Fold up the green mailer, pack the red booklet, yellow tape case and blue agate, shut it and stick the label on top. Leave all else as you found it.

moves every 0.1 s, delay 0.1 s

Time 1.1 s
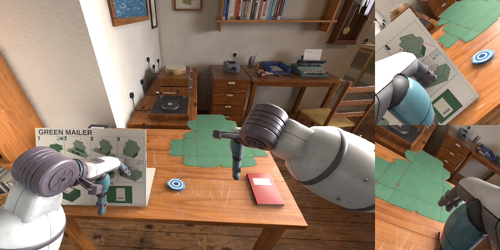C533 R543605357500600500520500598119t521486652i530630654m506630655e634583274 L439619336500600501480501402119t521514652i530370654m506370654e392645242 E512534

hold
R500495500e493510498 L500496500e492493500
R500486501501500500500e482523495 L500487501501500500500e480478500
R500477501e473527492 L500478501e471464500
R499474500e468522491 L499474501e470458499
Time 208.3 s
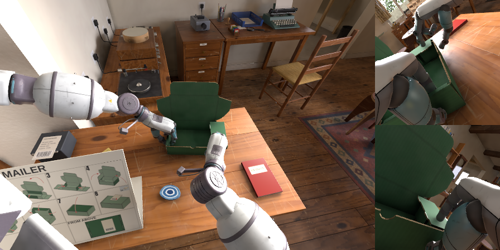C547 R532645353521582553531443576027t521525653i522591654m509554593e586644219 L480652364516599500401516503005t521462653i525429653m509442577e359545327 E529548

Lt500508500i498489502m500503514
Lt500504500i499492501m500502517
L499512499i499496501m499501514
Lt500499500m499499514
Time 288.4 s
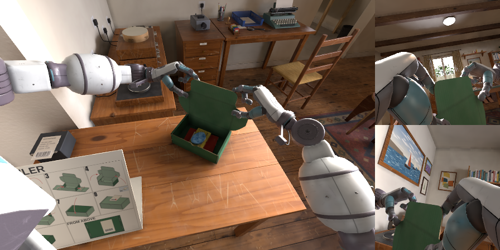C547 R547602375434554552482421558036t522519653i522596655m508554593e606630228 L505602399580553471442580485036t522481653i521403655m508446593e376556340 E529549

R496501496519484489500 L500501495519516490500
R495502495518483486500 L499503493521517493500
R494504494517482485500t499500500i499500500 L499504492521518494500t499500500
R494508493516483485500 L498507492521517495500
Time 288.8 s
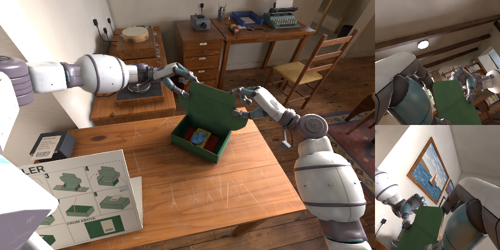C547 R545603373431551552459414530036t524519653i521597655m508554593e600632235 L504603396580551469453586519036t523481653i521403655m508446593e384559345 E529549

R495512494515484485500t496500500 L498511493520516495500t497499500
R495516495514486485500t495499500 L498514494519514496500
R497519496510489486500t495498500i501497500 L498518496516512499500t496501500i501502500
R499520498505492487500t495497500 L498519498514508503500t496502500i501503500
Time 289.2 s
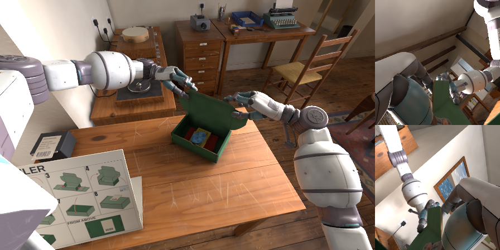C547 R544607370431554549440420503035t523521653i521599655m508554593e600629241 L503607394577554467466580550035t522479653i521401655m508446593e390560348 E529548

R501519499499498486500e517489502 L498518499511502507500
R501515500496503487500i501496499e519489497 L499514500508497510500i501505500e491488498
R502509500t498497499i501496499 L499508500t499502499
R501504500498502497500i500496499 L499502501502498503500i501505500
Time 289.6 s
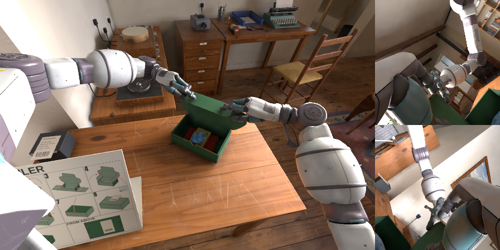C547 R544613369440564548427431502036t520520653i521598654m508554593e605625240 L502613393572565474460569560037t520480653i521401655m508446593e389557348 E529549

Ri500496500 L500503501t500501500i501505500
R501502501499500499500t499499500 Lt502499500i501503500
R501501501t501503500 Lt502495500i501506500m500500499
Rt502506500i501494500m501500497 Lt502494500m500500496
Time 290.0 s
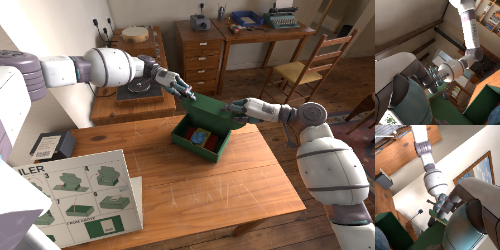C547 R544614369441566547427432503037t520518653i521598654m508554593e606625240 L502613393571565475459568561037t521481653i521401655m508446593e388557348 E529549

Rm501499496 Lt500501501i500501500m500500499
Rt501505500i501494500m500500496 Li500501500m500500502
Ri500494500m500500496 Lt500503500
Rt500501500i500495500m500500496 Li500502500
